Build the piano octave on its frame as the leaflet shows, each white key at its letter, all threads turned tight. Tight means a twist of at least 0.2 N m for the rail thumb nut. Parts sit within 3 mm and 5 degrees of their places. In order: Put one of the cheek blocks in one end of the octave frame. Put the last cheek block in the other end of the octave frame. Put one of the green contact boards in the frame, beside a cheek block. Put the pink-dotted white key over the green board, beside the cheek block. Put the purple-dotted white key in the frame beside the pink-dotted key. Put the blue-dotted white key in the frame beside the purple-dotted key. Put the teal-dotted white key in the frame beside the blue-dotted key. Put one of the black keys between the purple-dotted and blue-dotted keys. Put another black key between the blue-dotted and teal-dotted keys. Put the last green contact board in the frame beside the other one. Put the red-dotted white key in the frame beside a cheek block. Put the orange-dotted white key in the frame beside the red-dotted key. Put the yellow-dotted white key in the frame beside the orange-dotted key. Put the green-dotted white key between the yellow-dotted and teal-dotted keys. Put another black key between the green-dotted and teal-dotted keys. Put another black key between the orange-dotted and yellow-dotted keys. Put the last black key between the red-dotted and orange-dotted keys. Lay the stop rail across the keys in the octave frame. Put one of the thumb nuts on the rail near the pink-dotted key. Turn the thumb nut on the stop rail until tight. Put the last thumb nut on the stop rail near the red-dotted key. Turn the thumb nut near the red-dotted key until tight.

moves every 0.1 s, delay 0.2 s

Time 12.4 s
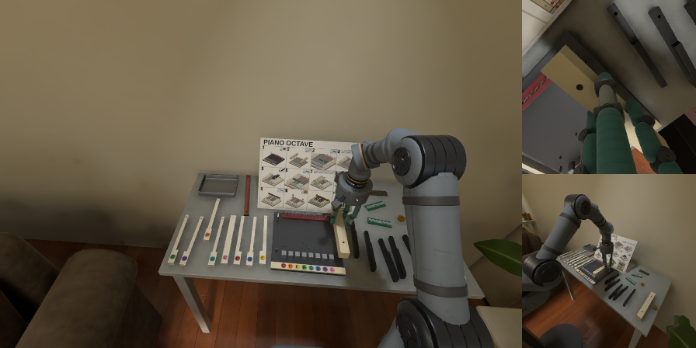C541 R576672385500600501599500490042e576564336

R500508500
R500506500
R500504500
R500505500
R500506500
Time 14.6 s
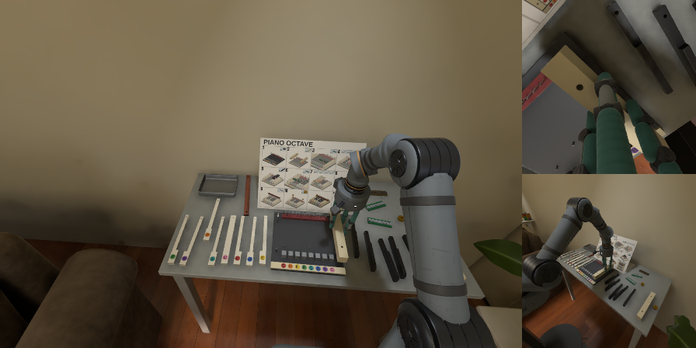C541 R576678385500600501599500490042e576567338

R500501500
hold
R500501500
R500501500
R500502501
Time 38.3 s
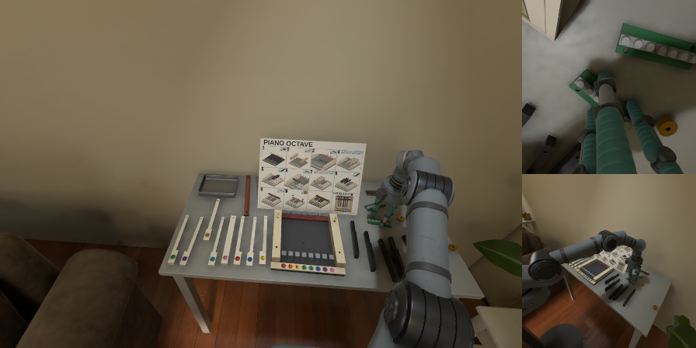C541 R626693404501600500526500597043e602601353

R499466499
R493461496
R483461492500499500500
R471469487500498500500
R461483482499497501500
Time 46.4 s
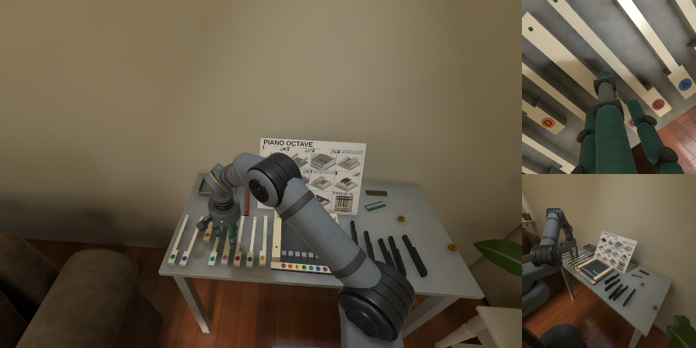C541 R473687378499600500600501492046e509581342

R500506500
R500506500
R500505500
hold
hold
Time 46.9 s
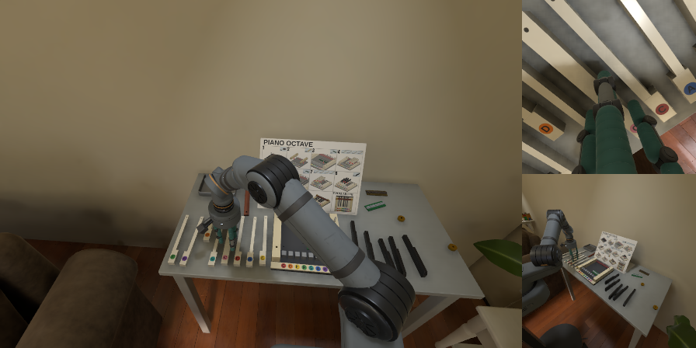C541 R473690378499600500600501492046e508582343

R500500500500500500480
hold
hold
hold
hold
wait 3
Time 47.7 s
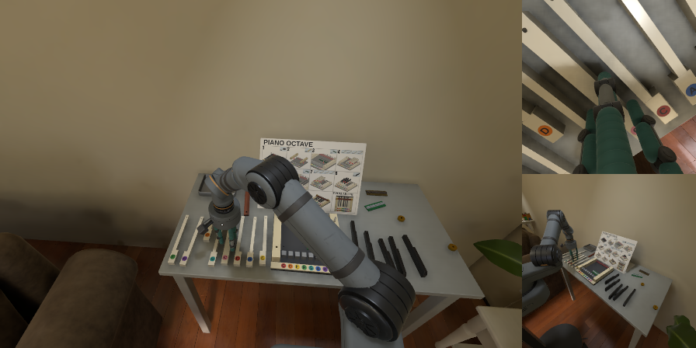C541 R473690378499600500600501492040e508583343

hold
hold
R500500500500500500491
R500494500
R500486500
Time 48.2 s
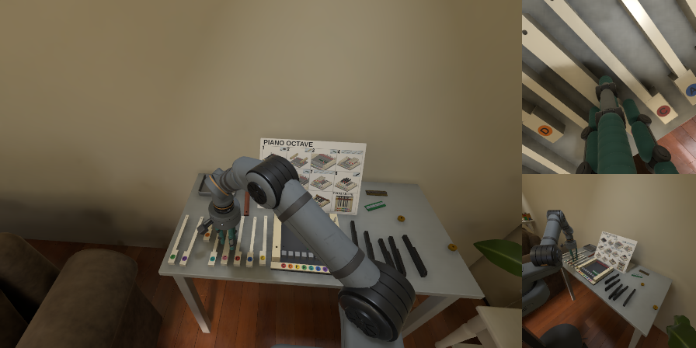C541 R473690378499600501600501492033e508583343

R501474500
R501463500e508481493
R509459500e515480492
R522461500e523476491
R537472499
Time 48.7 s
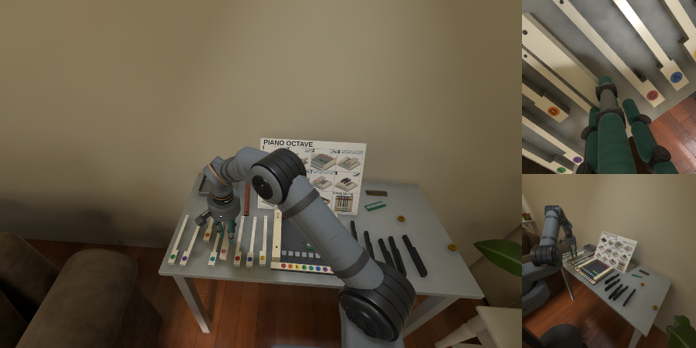C541 R474677378499600501600502492033e511577341

R547486499
R551496499499501499500
R552500499
R552500498
R552500498
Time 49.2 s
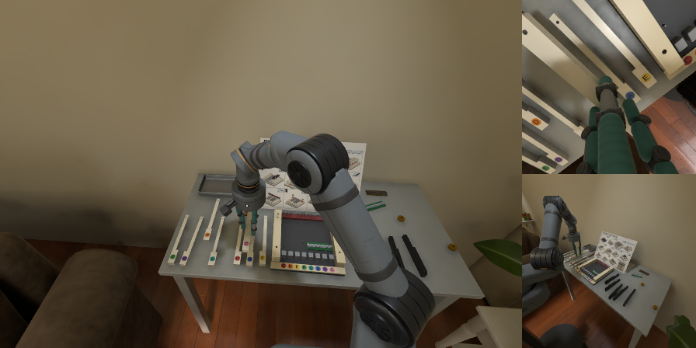C541 R496667377499600501600501491033e527565337

R552500498
R551500499
R551499499
R552499498
R552500498500501499500
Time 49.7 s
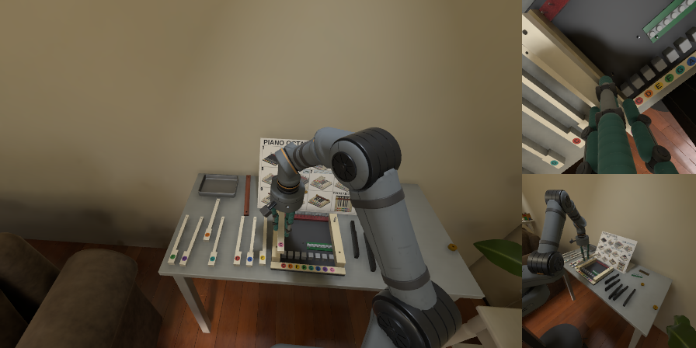C541 R525667376499600501600501491033e546560333

R551500499
R551500499
R551500499
R546505498
R536513499
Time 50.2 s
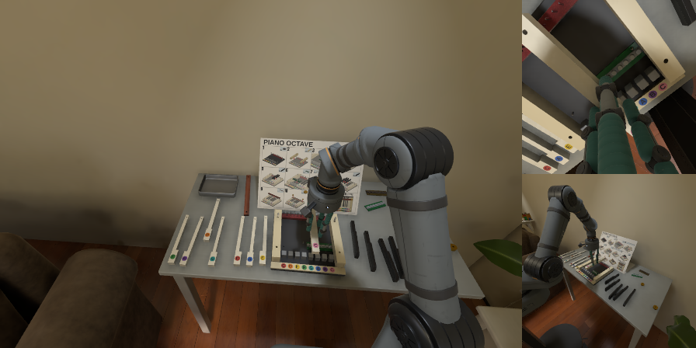C541 R553667375500600501600500490033e563557330

R523518500
R510518500e506511506
R503513500
hold
hold
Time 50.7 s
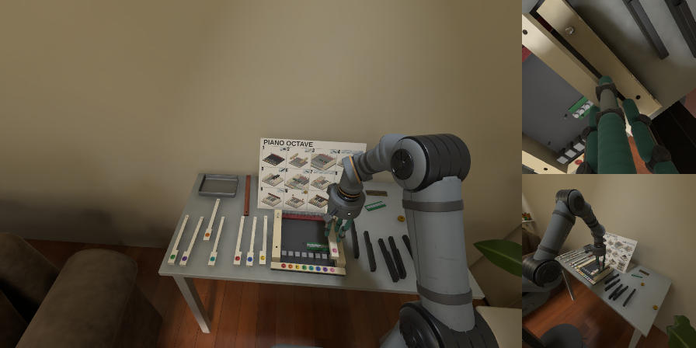C541 R567675374500600500600500490033e572560331

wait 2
R500500500
R499501501
R499503501500500501500
R500504501
R501505501
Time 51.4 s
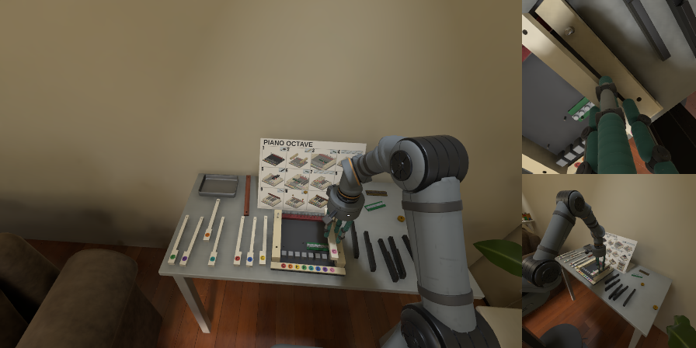C541 R567676375500600501600500490033e572561332

R500506500
R500506499
R500505499
R500505500
R500505500
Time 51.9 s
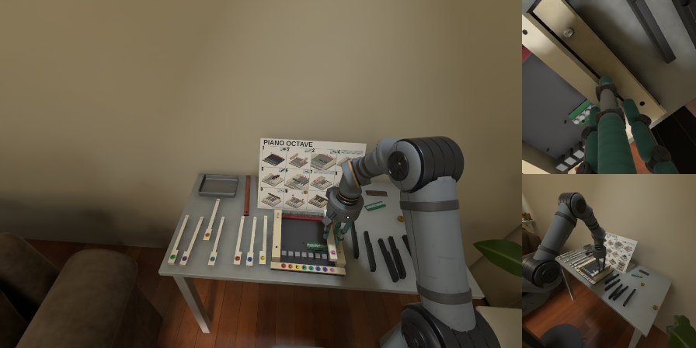C541 R567679375499600501600501490033e572563333

R500506500
R500505500
hold
hold
R500500500500500500510
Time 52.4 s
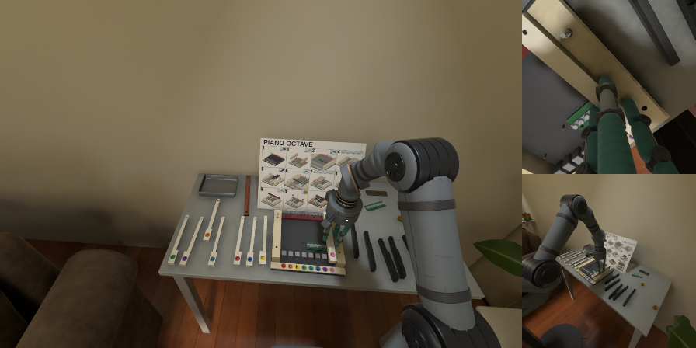C541 R567682375499600501600501490033e572565335

R500500500500500500506
hold
hold
R500499500
R500493500
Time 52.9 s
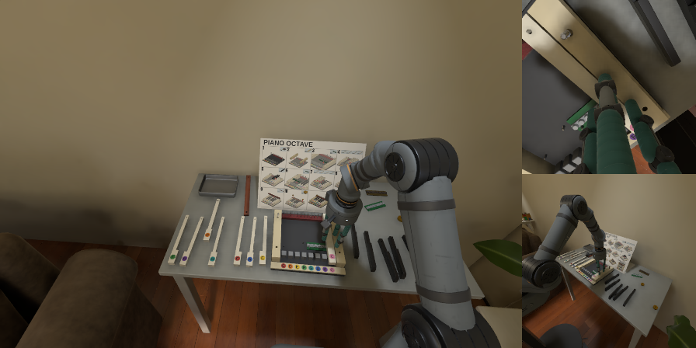C541 R567682375499600501600501490039e572565335

R499485500500500500495
R488482500
R473485500
R459492501
R452497501
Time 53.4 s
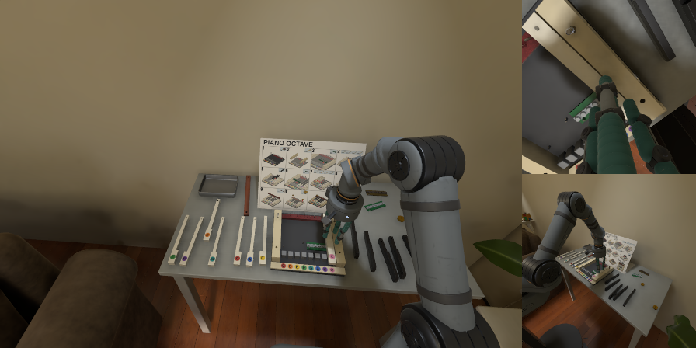C541 R565677375499600501599501490034e571562332

R449499500500501500500
R449500500
R449500500
R448500501500500500500
R449500501
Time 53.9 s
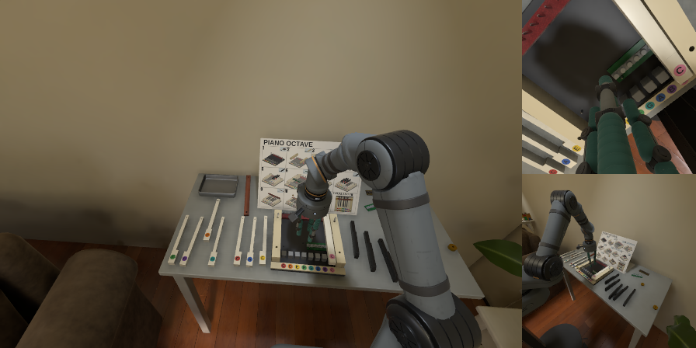C541 R540674375499600501599501489034e556561334

R449500501
R449500500e469510503
R449500500500501501500e470512503
R449500500
R448500501
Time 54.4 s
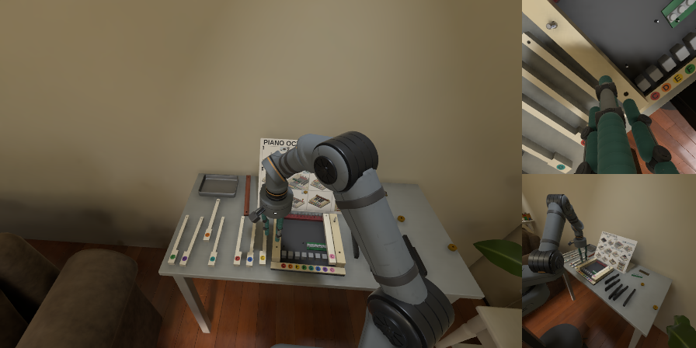C541 R512674376500600501599500489034e537564336

R448500501
R448500501
R449500501
R449500501501501500500
R448500500
